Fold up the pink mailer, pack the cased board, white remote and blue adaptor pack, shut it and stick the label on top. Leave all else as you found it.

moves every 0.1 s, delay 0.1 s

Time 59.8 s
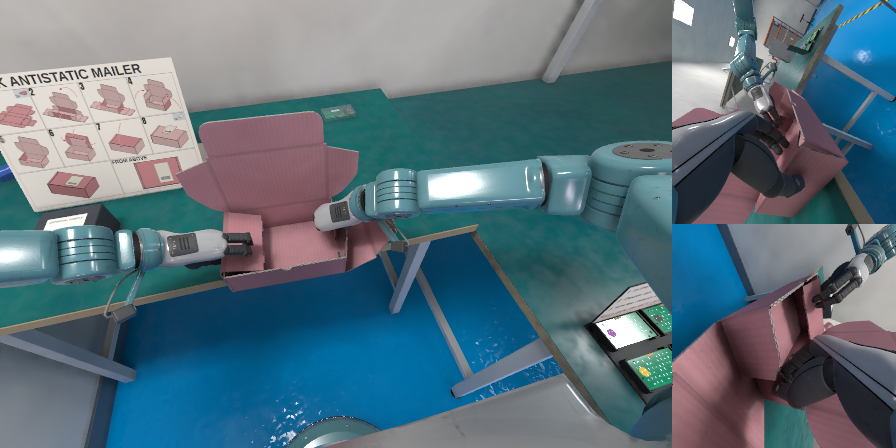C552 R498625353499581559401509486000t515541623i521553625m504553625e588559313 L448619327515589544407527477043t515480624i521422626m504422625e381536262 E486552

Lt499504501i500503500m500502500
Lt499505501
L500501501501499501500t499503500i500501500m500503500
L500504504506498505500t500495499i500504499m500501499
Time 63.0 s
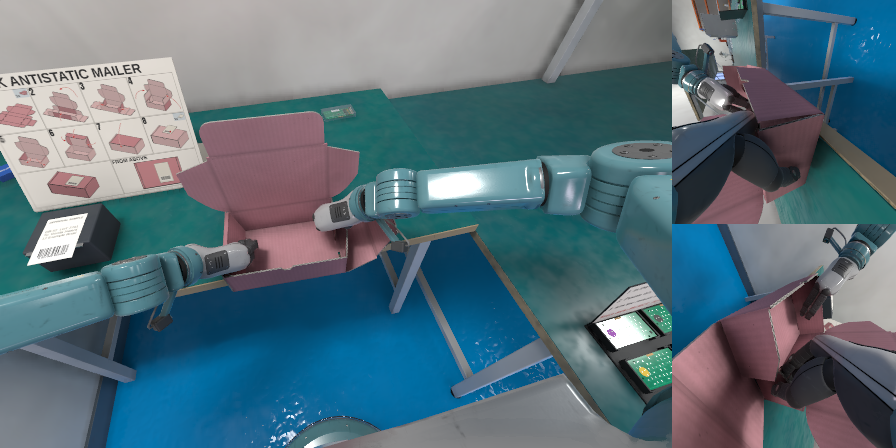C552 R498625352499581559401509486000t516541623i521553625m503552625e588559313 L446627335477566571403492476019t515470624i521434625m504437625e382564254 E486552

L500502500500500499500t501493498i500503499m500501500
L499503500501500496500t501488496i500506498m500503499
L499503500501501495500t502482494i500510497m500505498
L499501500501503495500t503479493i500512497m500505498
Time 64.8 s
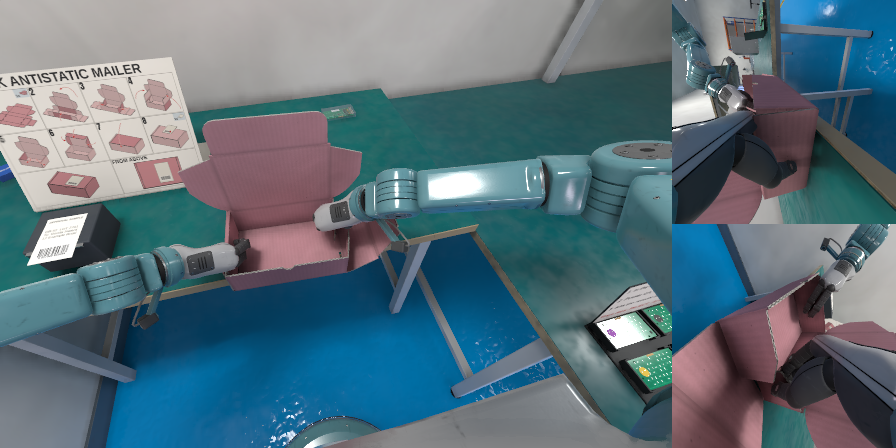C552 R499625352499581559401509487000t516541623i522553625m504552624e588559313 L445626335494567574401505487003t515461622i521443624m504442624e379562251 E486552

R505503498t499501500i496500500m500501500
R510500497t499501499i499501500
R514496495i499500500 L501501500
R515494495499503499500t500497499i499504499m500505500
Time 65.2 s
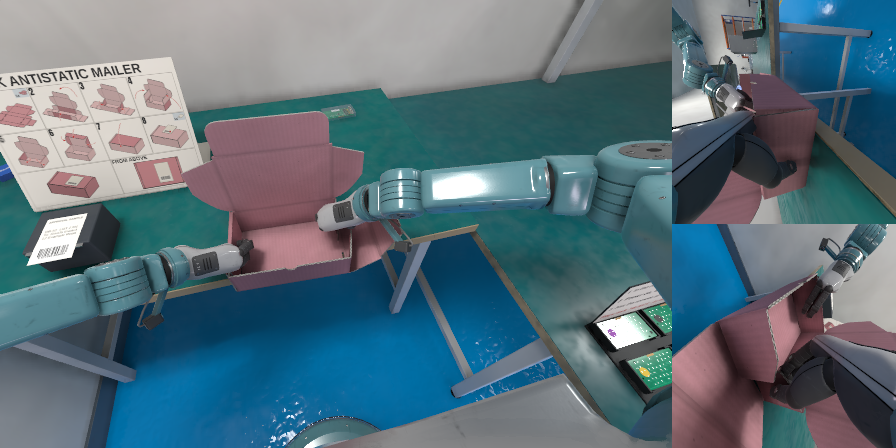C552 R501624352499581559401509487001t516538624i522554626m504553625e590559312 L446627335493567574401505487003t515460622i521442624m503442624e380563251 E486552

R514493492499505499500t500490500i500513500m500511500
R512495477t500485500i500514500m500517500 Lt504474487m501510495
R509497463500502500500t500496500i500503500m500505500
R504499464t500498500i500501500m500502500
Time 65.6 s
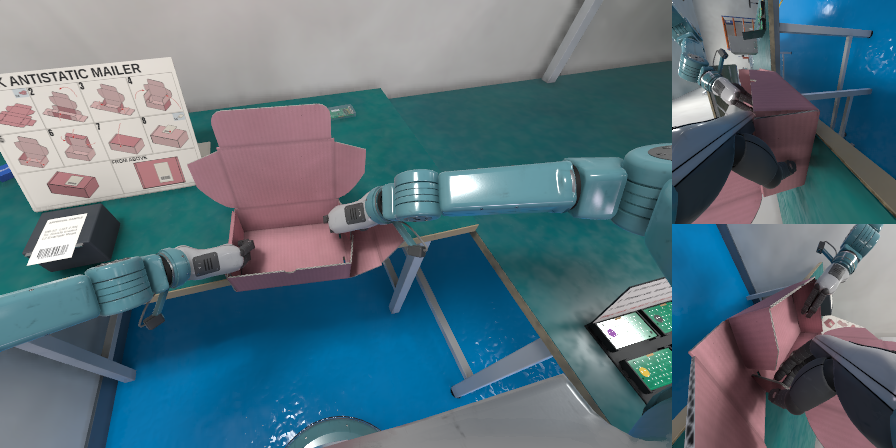C552 R507622347503582558401510491019t515530624i521564625m504563625e596558309 L446627335494567574401505487003t515460622i521442624m503442624e380563251 E486552

R499501474t500505500i500498500
R495501487t500505500i500496500m500496500 Lt503480491i499510496m501508496
R493501495 Lt503483493i499508497m501507496
R491500499i500495500m500496500
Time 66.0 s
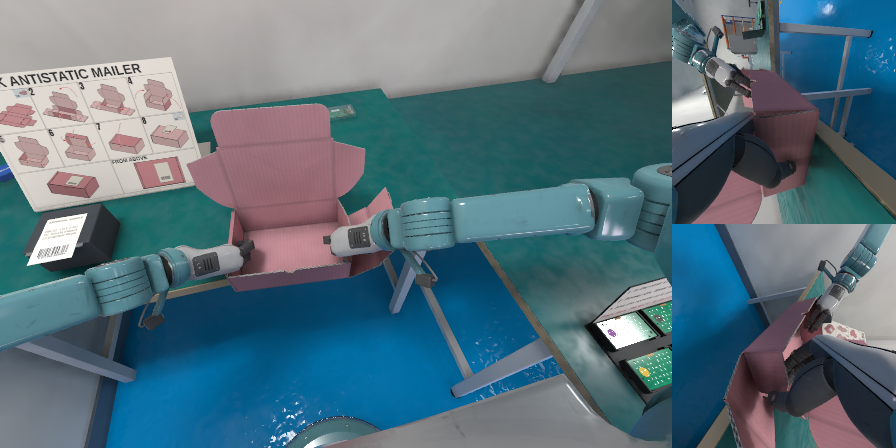C552 R507622335503581558401510492017t515532624i521562625m504564625e598562307 L446627335493567574401505487004t515460622i521442624m504441624e380563251 E486552

R492501500t500502500i500495500m500496500 Li500508497
R495500500t500502500i500496500m500496500
R498500500t500503500i500495500m500496500 Lt503482492i500510496
Ri500495500m500496500 Lt503479490i499512495m500509496
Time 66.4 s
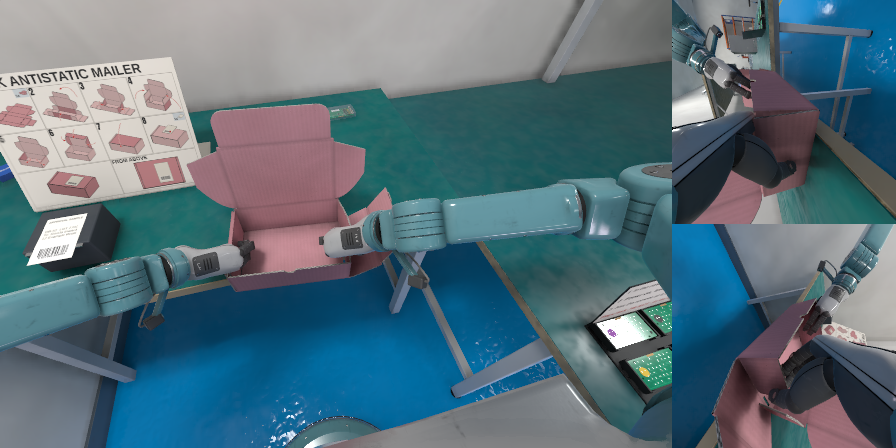C552 R504622335503582558401510492010t515533624i521557625m504559625e596562307 L446627335493567574401505487004t515460622i521442624m504441624e380563251 E486552

Rt500503500i500495500m500496500 Lt502484494i499508497m500507497
Rt500503501i500496500m500496501
Rt500503500m500495500
Rt500501500m501500500 Lt503482492i500510496m500508496
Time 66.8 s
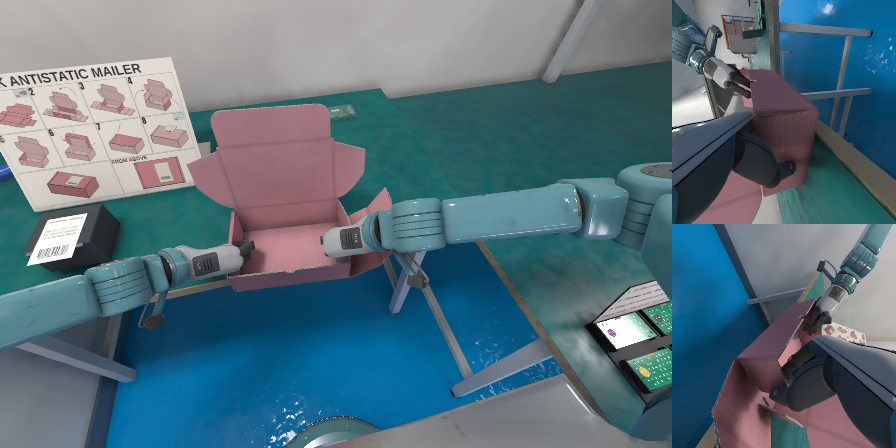C552 R504622335503582558401510492003t515536624i521552626m504555625e596563308 L446627335493567574401505487004t515460622i520442624m504441624e380563251 E486552

Rt501512495i499491496m501497498 Lt503484493i500509497m500508497
Rt503524489i498483492m501494496 Lt503482493i500510497m501509497
R500500499t504532483i498478488m500491494 Lt503479491i500512496m501510496
Rt504531484m500492495 Lt504476489i499515494m501512495
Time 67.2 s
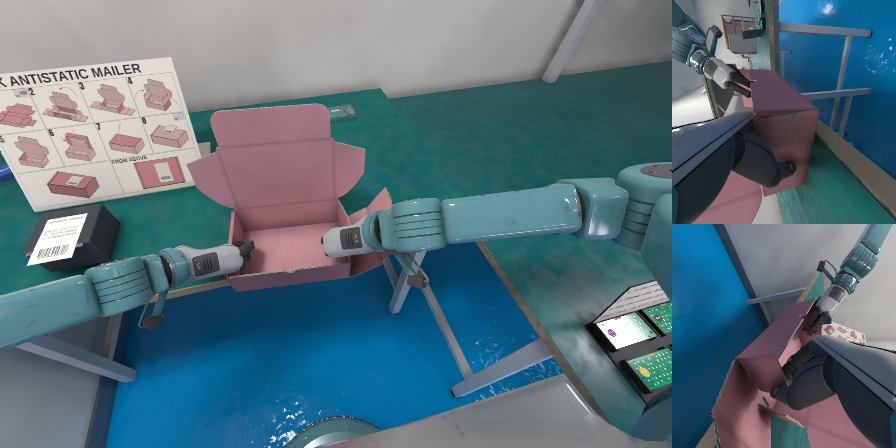C552 R504622335503582558401510492000t516538624i523551625m505552624e596563308 L446627335493567574401505487004t515460622i521442624m504441624e380563251 E486552

Ri496477488m500491495 Lt504473487i499517493m500513494
Rm501492496
Lt505472486m501513494
hold
R500502502
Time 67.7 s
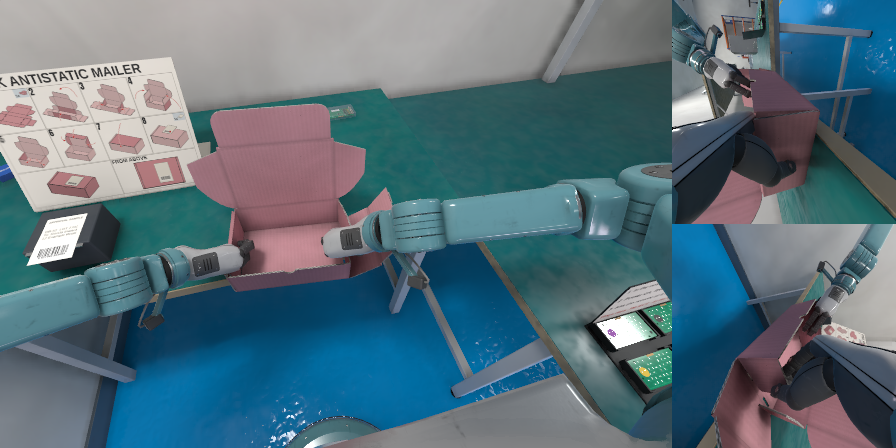C552 R504622335503582558401509492000t515539623i521551625m504551624e596563307 L446627335493567574401505487003t515460623i521442624m504441624e380563251 E486552

R499505504
R499507506
R499508506
R500507505
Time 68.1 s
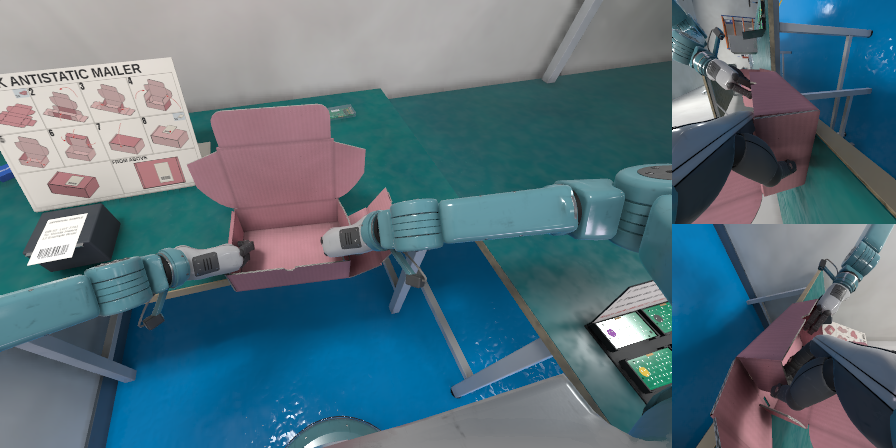C552 R504623336503582558401509492000t515539623i521550625m505552624e595563308 L446627335493567574401505487003t515460623i521442624m505441624e380563251 E486552

R500505503
hold
hold
R501503500
R500502499 L501500502500499500500
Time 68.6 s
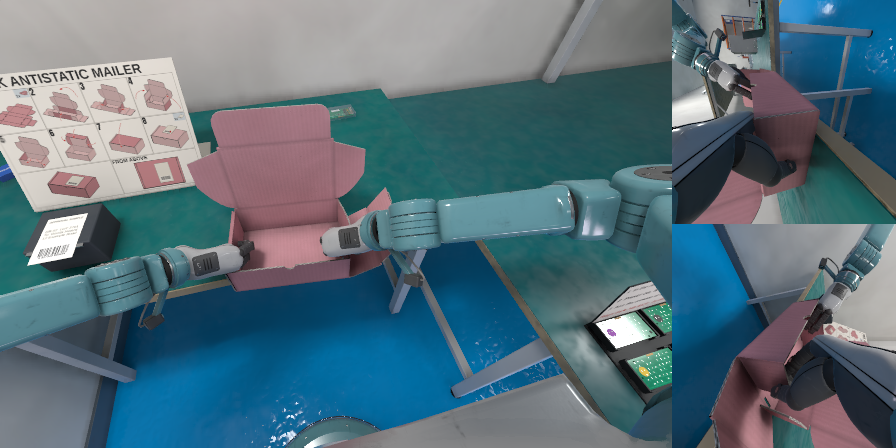C552 R503624337503582558401509491000t515539623i521550625m505551624e595563308 L446627335493567574401505487003t515460623i521442624m505441624e380563251 E486552

R499501507500499500500 L499500507500498500500
R497502516500497500500e495492506 L498500513500497500500
R496502523501496499500 L496500516500496500500
R496502525501496499500 L496500517500496500500
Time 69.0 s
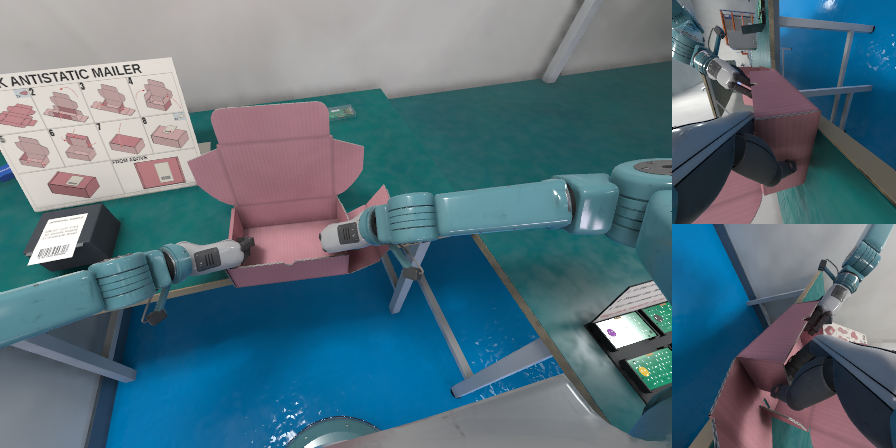C552 R502624340501582557401509489000t515539623i521550625m505551624e594562309 L445627338491567574401505484003t515460623i521442624m505441624e381564253 E486552

R496502525500496500500 L496500517500496500500
R496502526500497500500 L496500517500496500500
R496502526501497499500 L497500516500496500500
R496502524501496499500 L497500515500497500500
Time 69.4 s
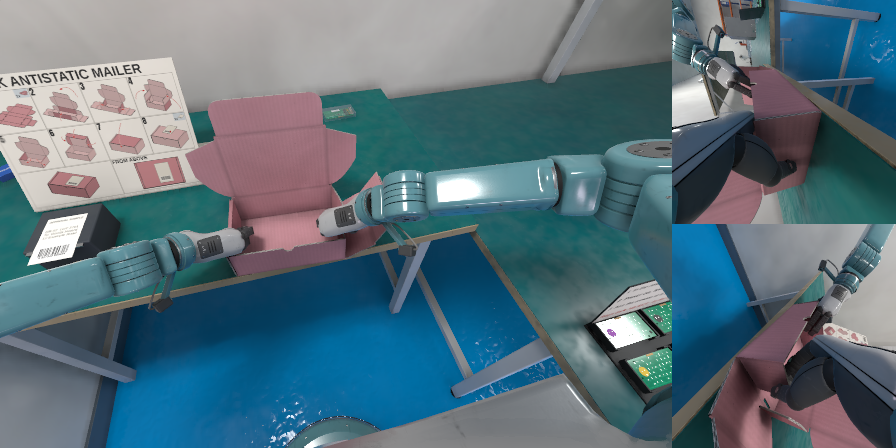C552 R500624349498582557402509484000t515538623i521550625m505551624e591558312 L443627344487567573403505478003t515460623i521442624m505441624e383564256 E486552

R498502517 L498500510500498500500
R499502508
hold
hold
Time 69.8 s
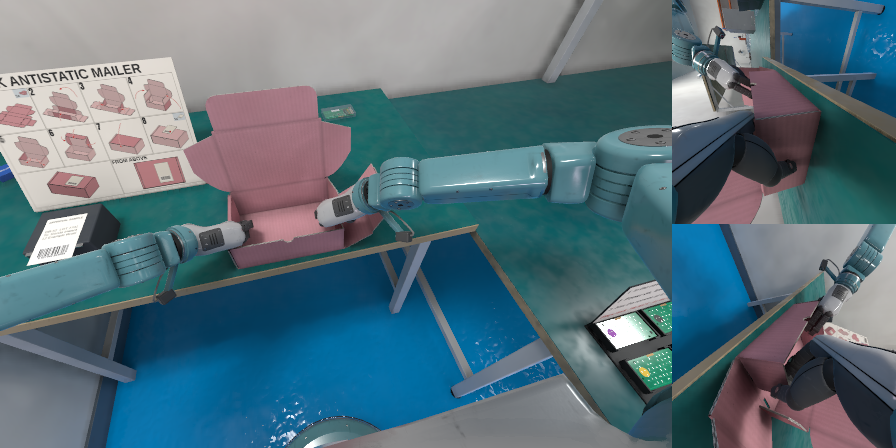C552 R499624354497582557402509481000t515538623i521550625m505551624e588556314 L443627347485567573403505476003t515460623i521442624m505441624e385564258 E486552

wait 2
R501502501
L501499499
hold
Lt505475488i499514494
Lt505473487i499515494
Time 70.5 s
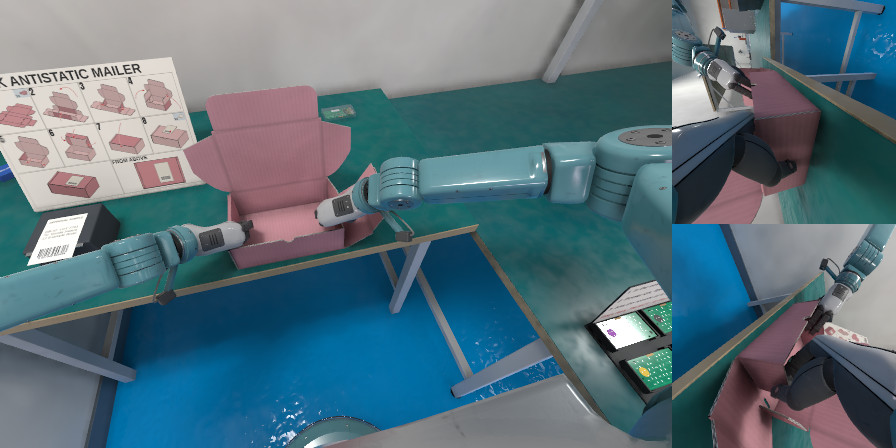C552 R499624355497582557402509481000t515538623i521550625m505551624e588556314 L443627347485567573403505476003t515460623i521442624m505441624e385564258 E486552

Lt505472486i499516493m500514493
hold
L501501500500502500500t502485494i499508497m500507497
L503504501500505500500t499500500i499500500m500500501
L504506501500504501500t500501500i500499500m500499500
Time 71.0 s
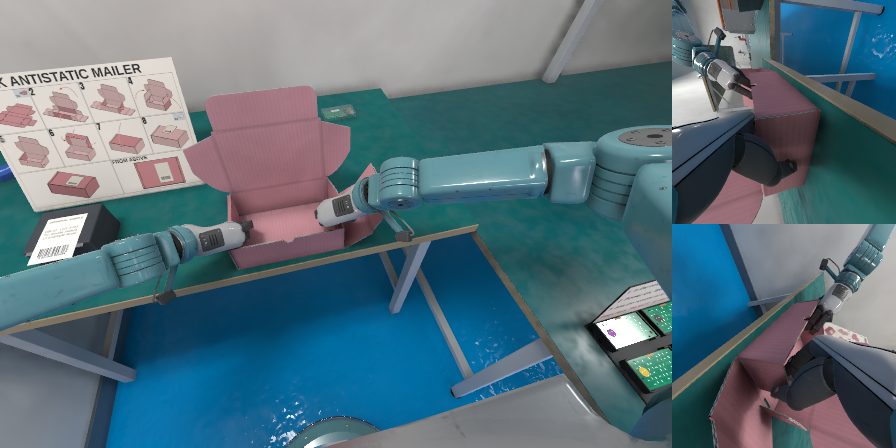C552 R499624355497582558402509481000t515538623i521550625m505551624e588556314 L443627347486567573403505477004t516460623i522442624m505442624e385564258 E486552

L503509501499499502500
L502512501499496504500i500499500
L502514500499495505500m500499500
L501514500499495505500
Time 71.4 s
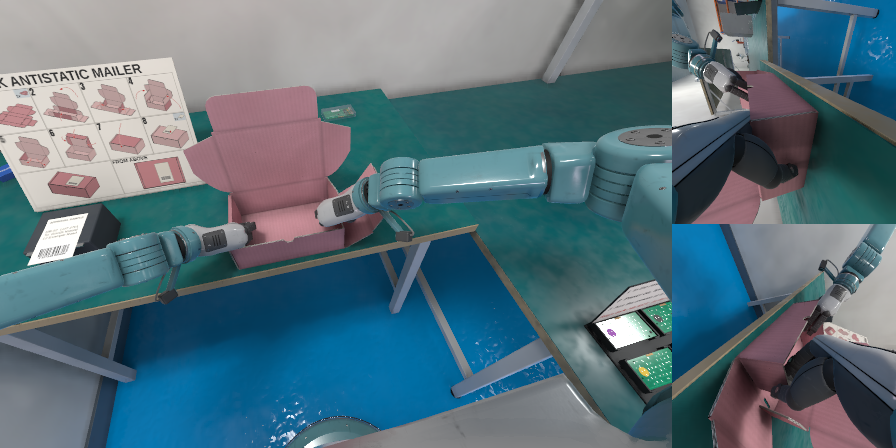C552 R499624355497582558402510481000t515538623i521550625m505551624e588556314 L444628348485567573403502477009t514465624i522441625m505441624e386564260 E486552

L501514500500496504500t502495499m500501500
L500512500501498503500t503494498i500501500
Lt503493498i500502500
Lt503492498
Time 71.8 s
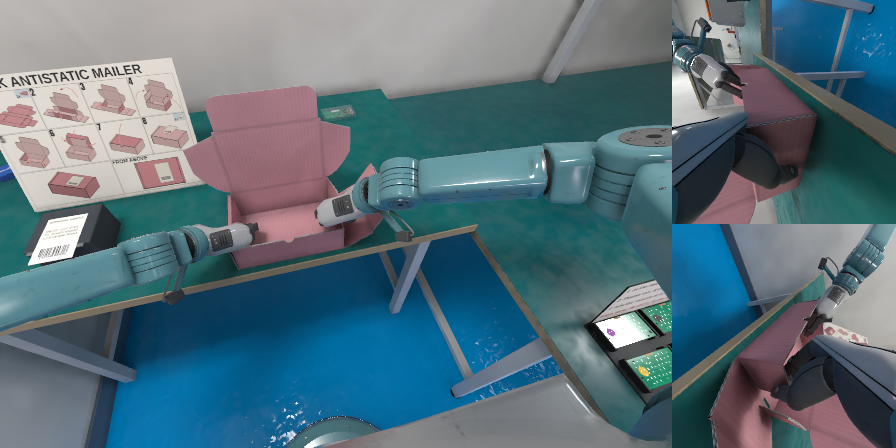C552 R499624355497582558402509481000t515538623i521550625m505551624e588556315 L444630348478568570404498472010t514466624i521441625m505441624e387565261 E486552

Lt504491498
Lt504490497
hold
L500513500t505489496i500502499
Rt506531484 L500515500t505489496
L499516499503500502500t505488496
L499517499502500503500t506487496
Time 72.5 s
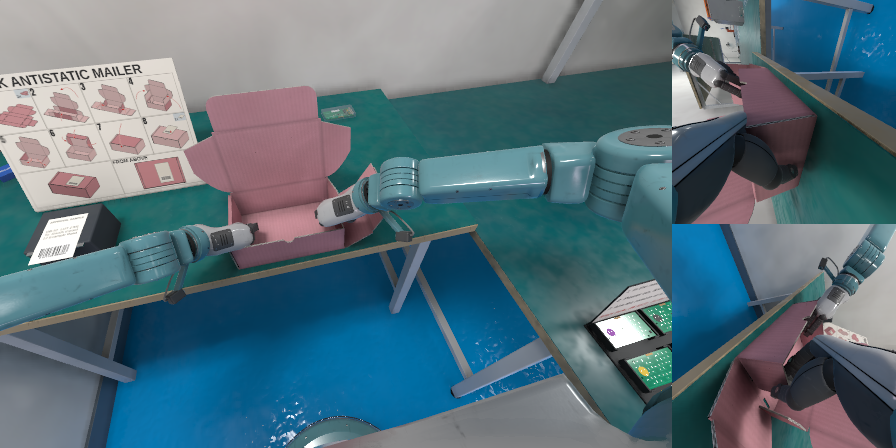C552 R499624355497582558402510481000t515538623i521550625m505551624e588556315 L444630348478569569404497472009t514465623i521442625m505441624e387565262 E486552

Lt506487496
L499517499503500502500t506486496
Lt506486495i500503499
Lt507485495
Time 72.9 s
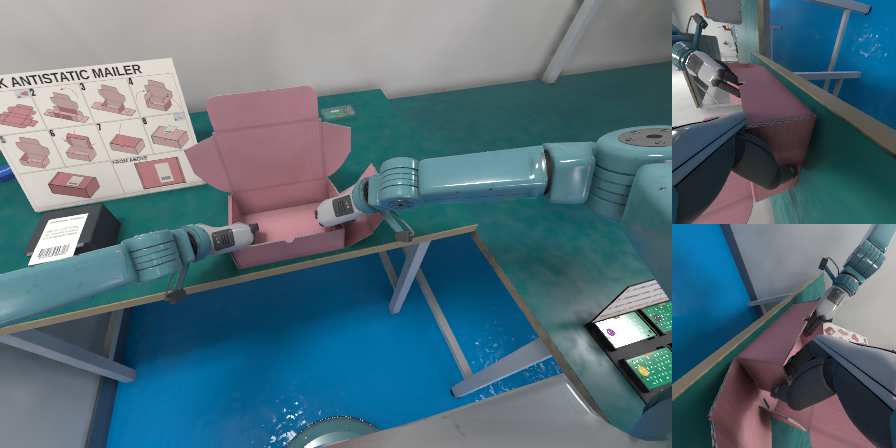C552 R499624355497582558402509481000t515538623i521550625m505551624e588556315 L444630348476569568404496471008t514465623i522442625m505441625e388565262 E486552

Lm500501500
L499516499t504488496i499505498m499502499
L499515499t504478491i499513495m500507497
Lt505469485i498519491m500510495
L499514499504500503500
hold
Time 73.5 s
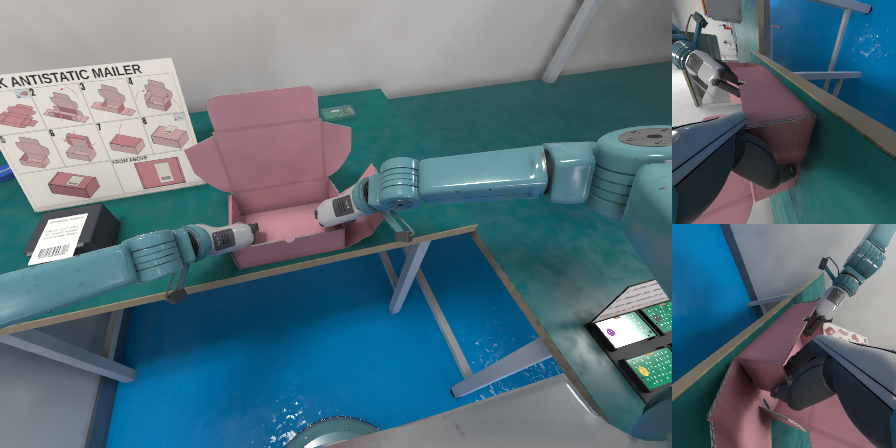C552 R499624355497582558402510481000t515538623i521550625m505551624e588556315 L444630348476570568405496470005t513464623i519444624m504443624e388565262 E486552

L499514500i502516493m500507497
hold
L499513500505500502500
hold
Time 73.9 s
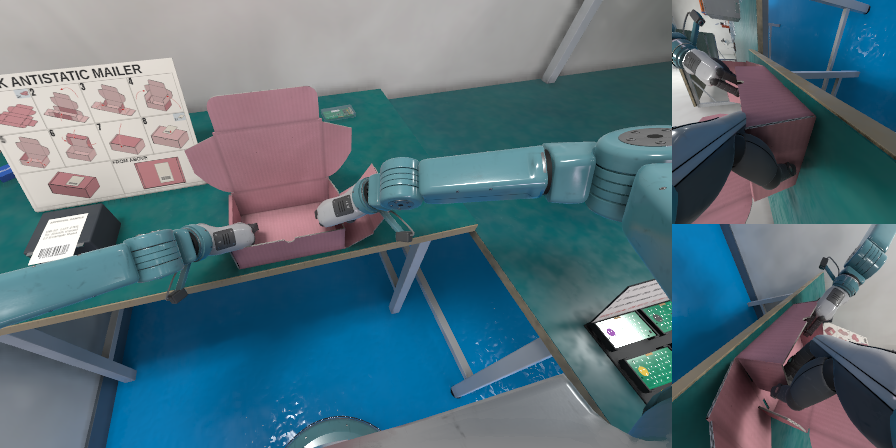C552 R499624355497582558402510481000t515538623i521550625m505551624e588556315 L444631348475570567405495470004t513463623i520445623m504444623e388565263 E486552

hold
L500506500504502501500t504477491i500512495m500505498
L502498500t501492497i500504498m500502499
L503494500t500501500i500499500m500499500
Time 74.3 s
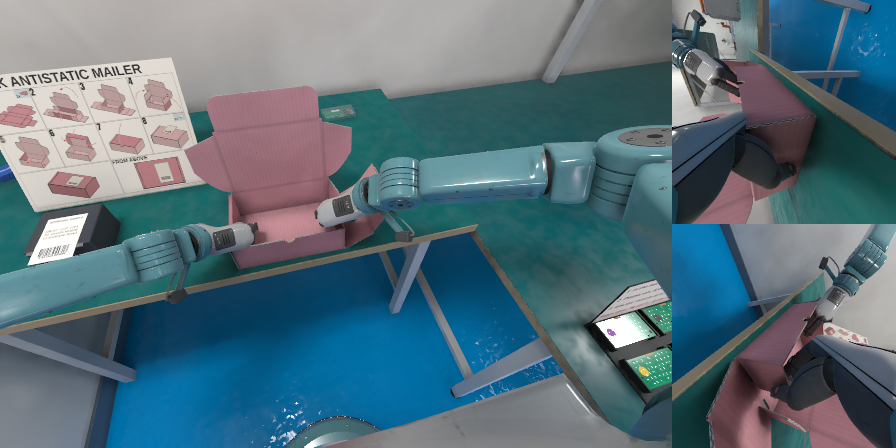C552 R499624354497582558402510481000t515538623i521550625m505551624e588556314 L444630348475569567405495470004t513463623i521445624m504444624e388565262 E486552

L503492500504500502500t499501500
L502493500t498501499i499498500m500498500
Lt499500499i500497500m500497500
Lt499504499i500494500m500494500
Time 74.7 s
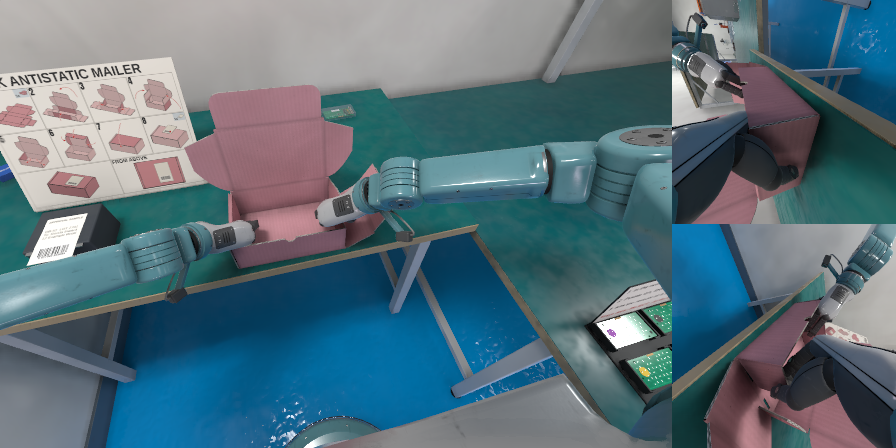C552 R499624354497582557402510481000t515538624i521550625m505551624e588555314 L445627347474567569405494470010t513467624i520443623m504442624e387565261 E486552

Lt501505500i500494501m500493501
Lt501506501i500494502
Lt502502502i500500502m500502502
Rt506532484m500493497 L499501501500501499500t501501501m500503501
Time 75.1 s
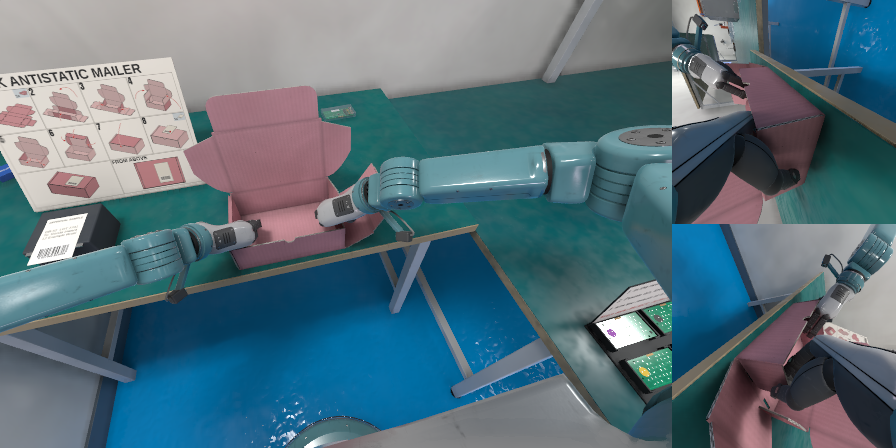C552 R499624355497582558402510481000t515538624i521550625m505551624e588555314 L445627347474567570405494470022t514473624i521436625m504435624e387565261 E486552

L498501500501503497500i501505500m500504500
L497500500501504496500i500506500m500506500
L497499500501505496500i500506500
L498498500501505496500i500506500m500505500
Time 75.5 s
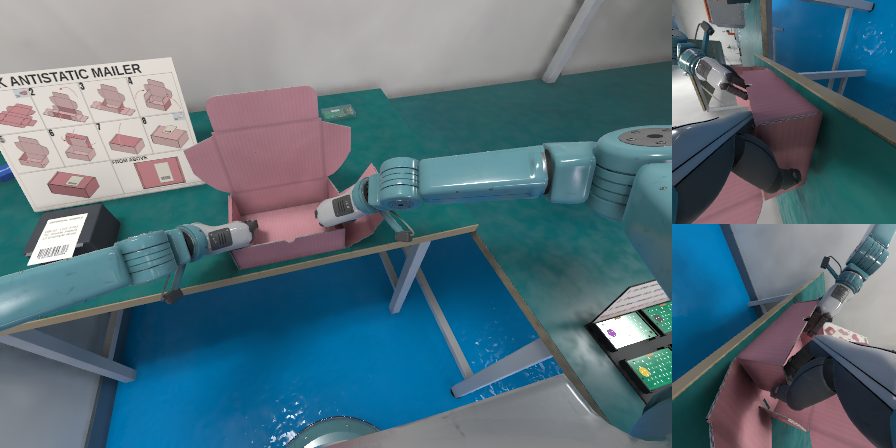C552 R499624355497582558402510481000t515538624i521550625m504552625e588555314 L444627347480567572403498474017t515473624i521441626m504441625e386565260 E486552

L498498500501505495500i500506500m500506500
L497498500501505495500m500506500
L497498500501505496500t500498500i500503499m500501499
L498498500501503497500t501489498i499507497m500502498
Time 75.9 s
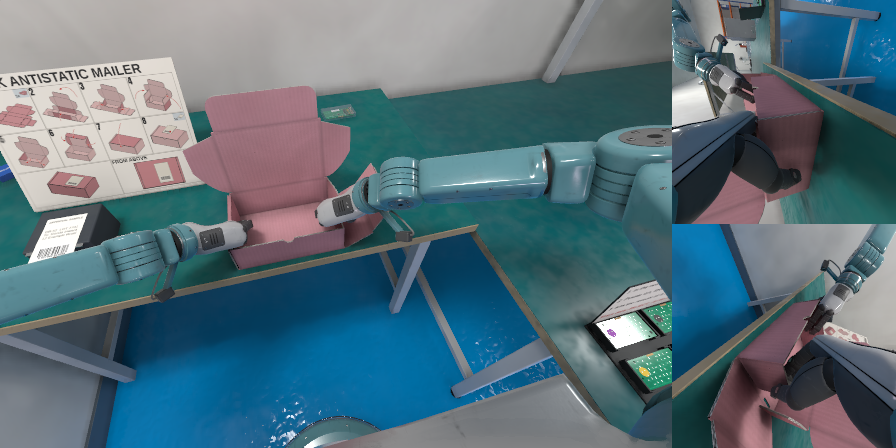C552 R499624355497582558402510481000t515538624i521550625m504551624e588556314 L444626347489567574402505481012t515473624i521446626m504446627e385562259 E486552

Lt502478493i499514493m500505495
L499500500500501500500t504469487i498520489m501509494
Lt504470487i498521489m501509495
Lt504470487i497522489m501510496
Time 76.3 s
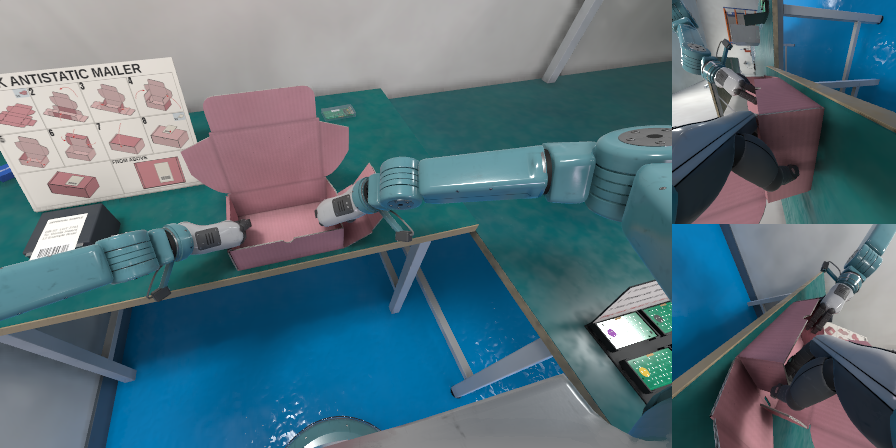C552 R499624355497582558402510481000t515538624i521550625m504551624e588556314 L444626347492566575402507484004t516466623i522448625m504448624e384561259 E486552

Li497522489
L501501500t502478491i498517492m500507496
L501505500500498501500t501492498i499505498m500502499
L501508500499497502500t500500499i501499500m500499500
L501511500499496504500t501501500i501498500m500498500
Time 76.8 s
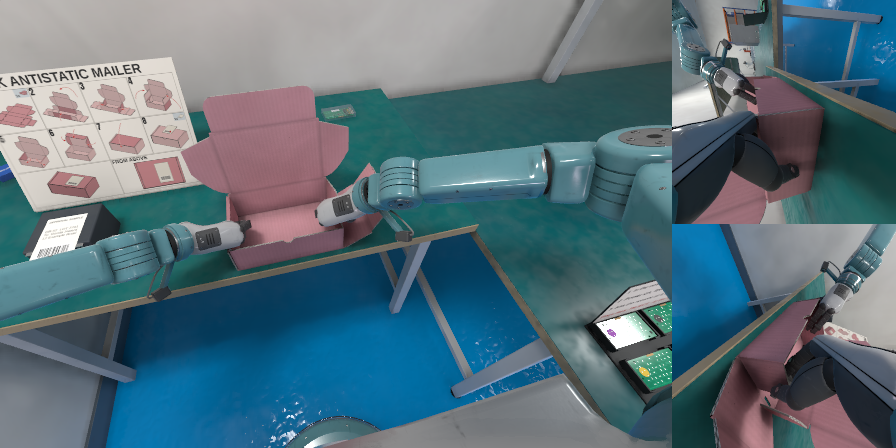C552 R499624355497582558402510481000t515538624i521550625m504551624e588556314 L444626347491566575402507483004t515467623i520449625m505448624e384562259 E486552

L501515501498495505500t501501500i501498500m500498500
L501513501498495505500
L500513500499495505500
L500512500500496504500i500500499
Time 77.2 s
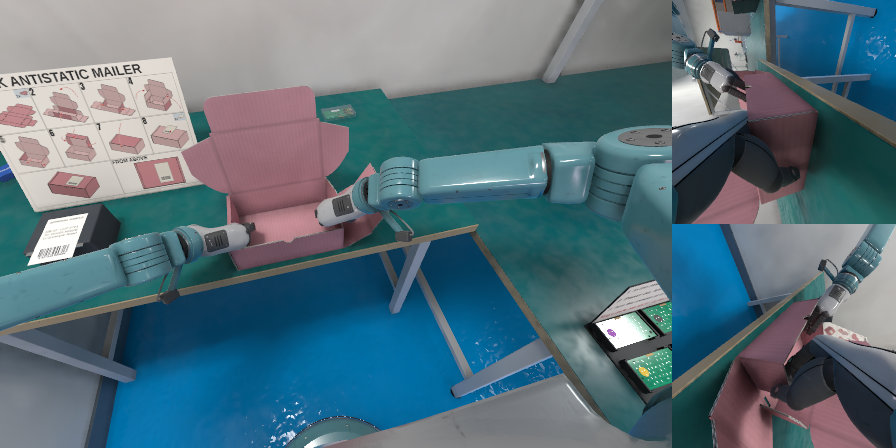C552 R499624355497582558402510481000t515538624i521550625m504551624e588556314 L444629348483567572403501477009t515470624i522446625m505446624e386565260 E486552

L499512500500497503500t501499499
L499511500
L499510500502499502500
L499509500503499502500t501499500
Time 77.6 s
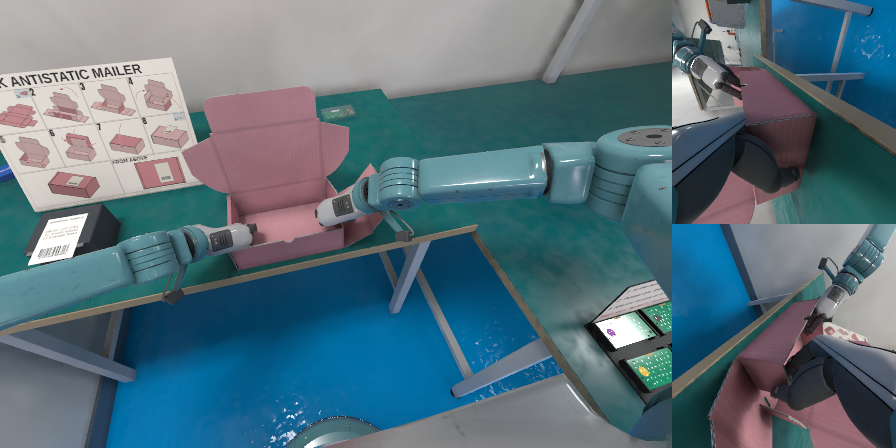C552 R499624355497582558402510481000t515538624i521550625m504551624e588556315 L444630348479569569404498473009t515470623i522446624m505445624e387565261 E486552

hold
hold
Lt501498500
Re503515494
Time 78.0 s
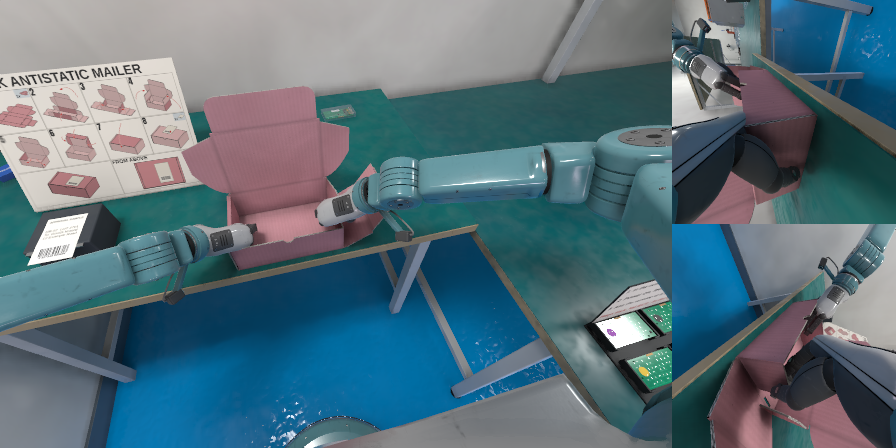C552 R499624355497582558402509481000t515538624i521550625m504551624e588556314 L444630348478569569404497473009t515470623i522446624m505445624e387565261 E486552

Re505525490
Re504528488
Re502527488
Re501527487
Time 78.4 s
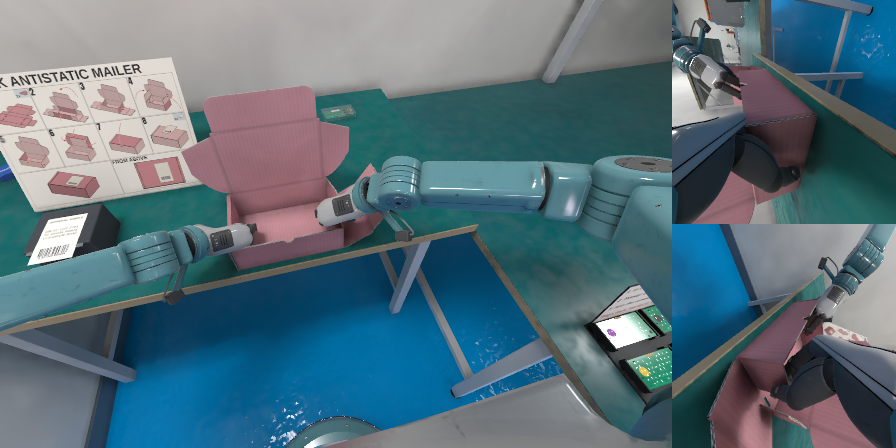C552 R499624355497582558402509481000t515538624i521550625m504551624e589563311 L444630348478569569404497473009t516469623i522445624m505445624e387565261 E486552

R500503500e499527486 Li500501500
Re498527485
Re496528485 Lt501498499i500501500
Re494528484 Li500500501
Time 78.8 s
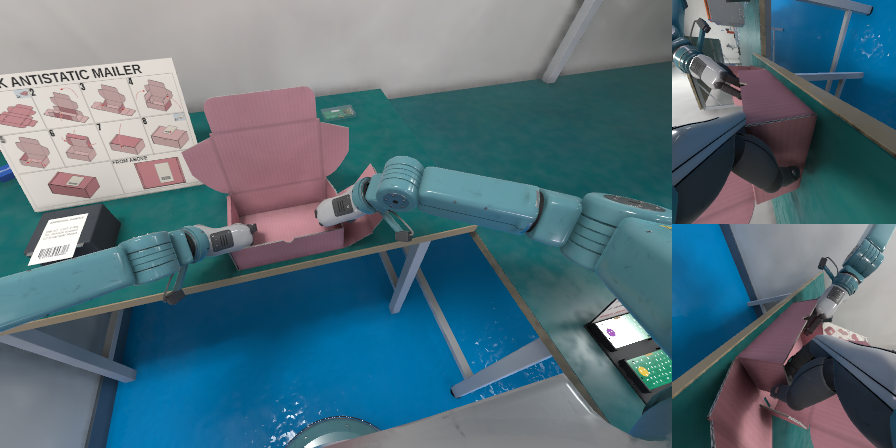C552 R499624355496582558402509481000t515538624i521550625m504551624e589574306 L444630348478569569404497472009t516469623i522446625m505445624e387565261 E486552

Re493525485
hold
Li500501499
hold
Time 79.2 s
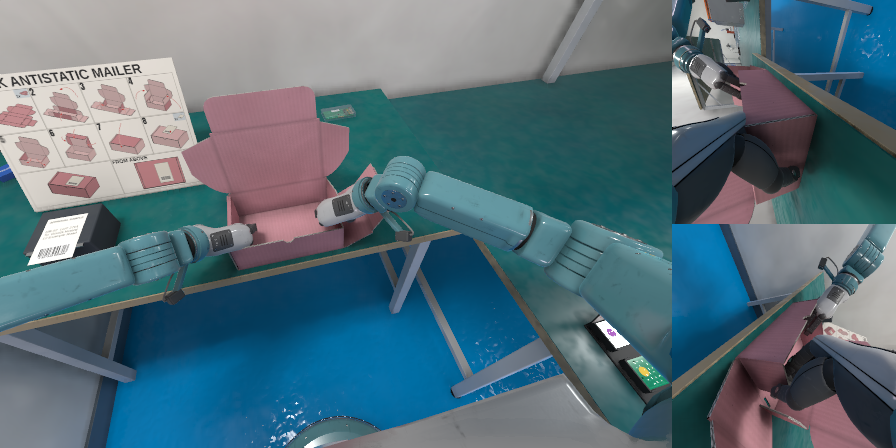C552 R499624355497582558402509481000t515538624i521550625m504551624e586582301 L444630348478569569404497472009t516469623i522446625m505445624e387565261 E486552

Li500500499
hold
R500501501500500500500 Lt501498499
Lt501497499
R500501501m501492495
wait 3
Lt501496499
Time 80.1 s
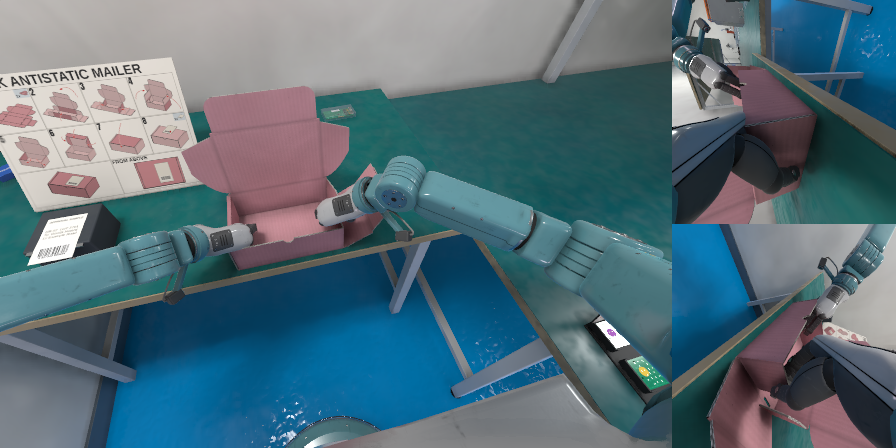C552 R499624355496582558402509481000t515538624i521550625m505551624e586582301 L444630348478569569404497472008t516469623i522445625m505445624e387565261 E486552

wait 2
Rt503517494i499488495m500496498 L498507500503498503500t500502502i499503501m499503501
Rt501500500i500499500m500499500 L498506500502496504500t499503502
R500500499t500499500i500501500m500501500 L498505500i499502501m500499501
R501498497t500501500i499500500 L498505500t501488497i499507496m500503498
R501490491t500501499i500501499 Lt502474491i499514492m501507495
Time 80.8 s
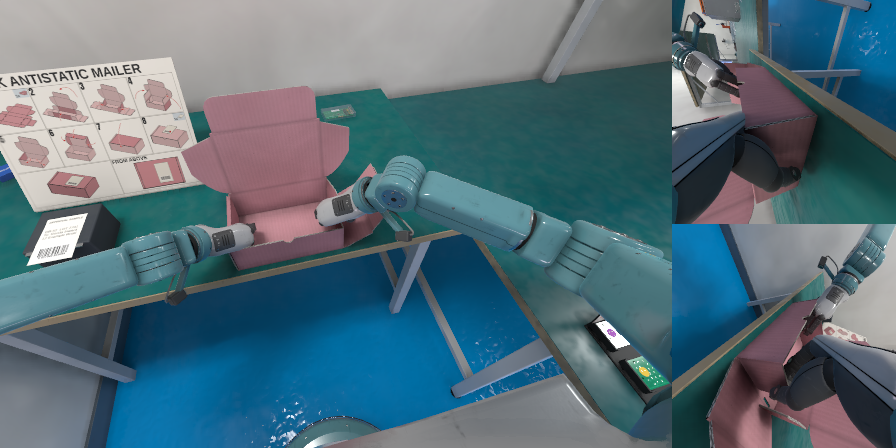C552 R499623355496582558402509481000t515536624i521551626m505551625e587582301 L444630347475568568405495470010t515471624i521446626m504446626e388566260 E486552

R501480485 Lt504467485i498520488m501511493
R500468482t500496499i500507499m500507500 Lt503471487i498520489
R504461484499500501500t500497500i500509500m500505501 L498505499502499501500t503471486i497521489m500512494
R518464498494499504500t500492500i500512500m500510500 Lt503471487
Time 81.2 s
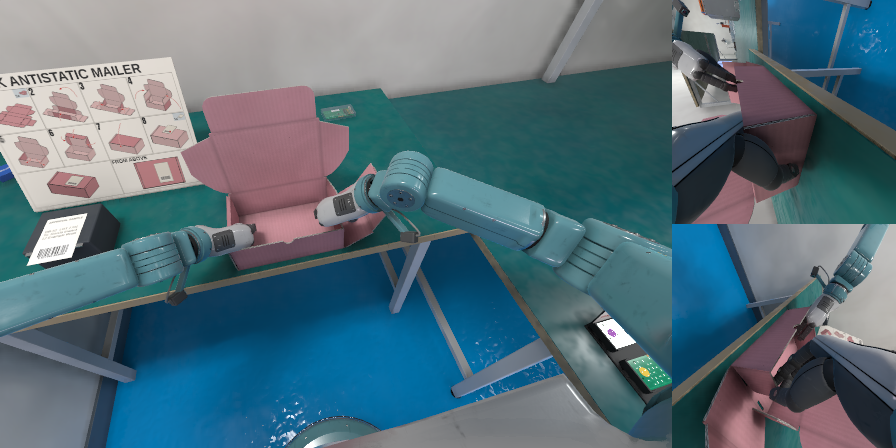C552 R499616349496581558402509481003t515535624i521552625m505553624e589581301 L444630347474568569405495469004t516465623i522447625m505446624e388567260 E486552

R535472515489497508500t500496501i500506501m499505501
R545479526486496511500t500492500i500508500m499509500
R547484529486497513500t500496501i500503501m499505501
R547491530486497513500t500492500i500508500m500509500
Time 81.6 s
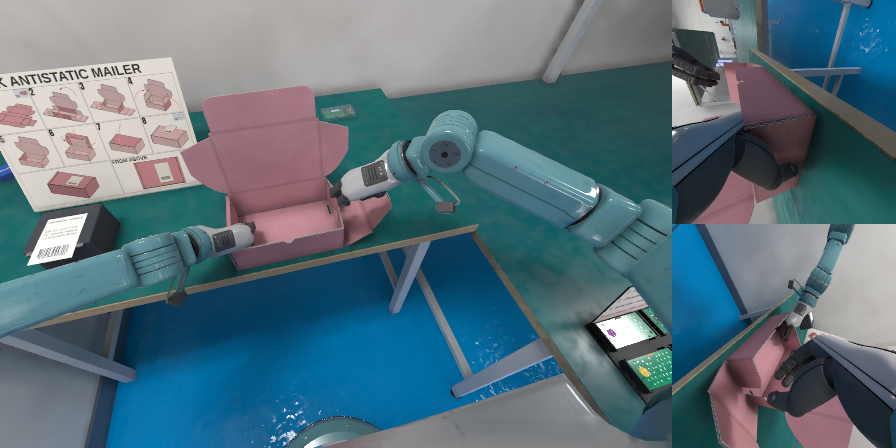C552 R511603352487587547403497477020t515528624i521563625m505562625e599572300 L444630347474568569405495469003t516466623i522448624m502447624e388567260 E486552

R546499530486497512500t500498500i500503500m500503500
R545507530486496512500t500493500i500507500m500507500
R542513529486496512500t500492500i500509500m500509500
R534516524488497510500t500493500
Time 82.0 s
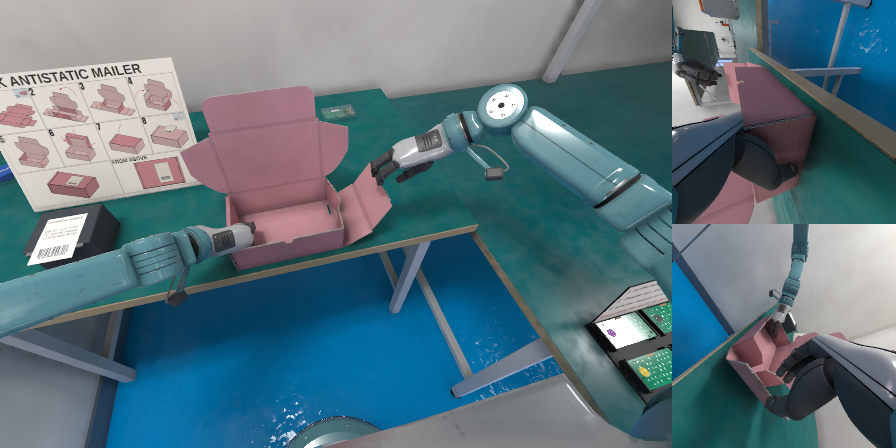C552 R530602364469591527406475475032t515523624i521570625m504570625e602570299 L444630347474568569405495469003t516466623i522448624m502447624e388567260 E486552

R524518519491498508500
R519519517492498506500
R513522513494499504500
R501530505497500502500
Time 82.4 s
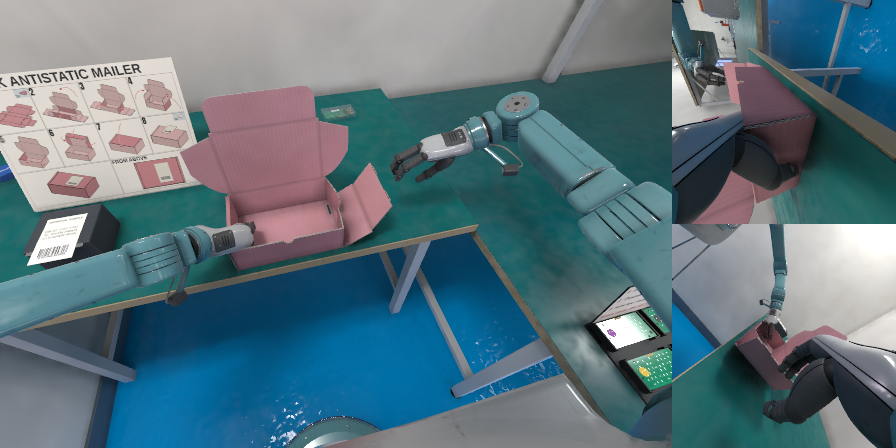C552 R541609372455588512412459476047t515516624i521578625m504578625e592570306 L444630347474568569405495469003t516466623i522448624m502447624e388567260 E486552

R492533499499500500500
R489529497
R486516497
R480502495
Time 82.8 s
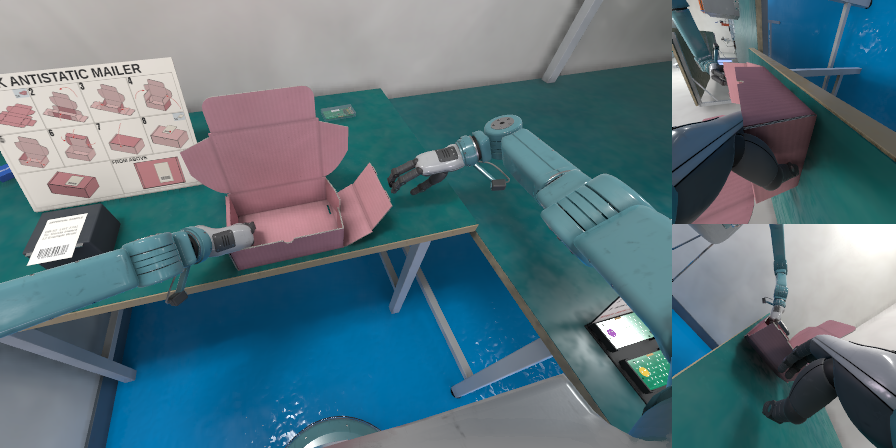C552 R540621372453588510413456477047t515516624i521578625m504578625e583572310 L444630347474568569405495469003t516466623i522448624m502447624e388567260 E486552

R475492494
R474488493
R473488493
R473490493e504502497 Lt503470486
